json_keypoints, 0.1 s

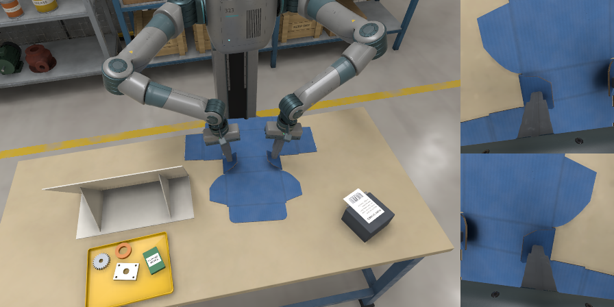R 570 -153 45, 2 16 -99, -13 -98 -16, 0. L 592 26 44, -2 -16 -99, -12 -98 16, 0. Base. Camera 1367 -257 1068, -62 9 -78, 18 98 -4
{"right": {"points": [567.7, -171.8, 163.3, 571.1, -143.2, 46.4, 568.5, -162.8, 43.3]}, "left": {"points": [595.2, 45.3, 162.5, 591.0, 16.5, 45.7, 593.5, 36.1, 42.5]}, "base": [0.0, 0.0, 0.000]}

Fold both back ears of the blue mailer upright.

{"right": {"points": [568.1, -166.1, 136.0, 572.8, -132.0, 20.6, 570.3, -151.4, 16.5]}, "left": {"points": [593.9, 39.9, 135.8, 590.1, 6.4, 20.1, 592.6, 25.9, 16.2]}, "base": [-0.1, 0.1, 0.000]}
